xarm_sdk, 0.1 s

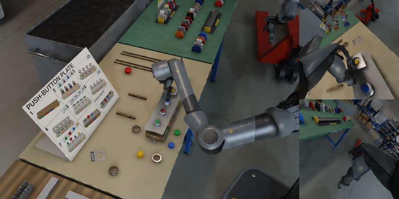R 442 -430 152, 0 0 -100, 58 -82 0, 96, tips 17 -13 122, 29 106 123, 6 107 125, -18 107 121. L 626 230 78, 0 1 -100, -49 87 1, 28, tips 18 -16 108, 27 -77 109, 6 -45 63, -14 -43 56. Base. Camera 20 1018 991, 48 -52 -71, -74 -67 0
right.set_servo_cartesian([441.7, -429.8, 152.3, 179.9, -0.1, 35.3])
right.set_gripper_position(850)
right.move_thumb(16.9, -12.7, 121.9)
right.move_index(29.1, 106.0, 123.5)
right.move_middle(5.6, 107.0, 124.6)
right.move_ring(-18.0, 106.8, 121.1)
left.set_servo_cartesian([625.7, 230.1, 77.8, 179.7, 0.2, -150.8])
left.set_gripper_position(250)
left.move_thumb(17.7, -16.2, 108.2)
left.move_index(26.7, -76.9, 109.3)
left.move_middle(5.6, -45.0, 63.2)
left.move_ring(-13.6, -42.9, 56.0)
base.move(0.0, 0.0, 0.0)

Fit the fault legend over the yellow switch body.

right.set_servo_cartesian([441.5, -429.8, 152.4, 179.9, -0.1, 35.3])
left.set_servo_cartesian([625.8, 230.1, 72.7, 179.7, 0.2, -150.8])
left.set_gripper_position(115)
left.move_thumb(18.9, -23.8, 106.9)
left.move_index(25.7, -69.4, 106.9)
left.move_middle(5.6, -44.4, 63.9)
left.move_ring(-13.5, -43.0, 55.9)
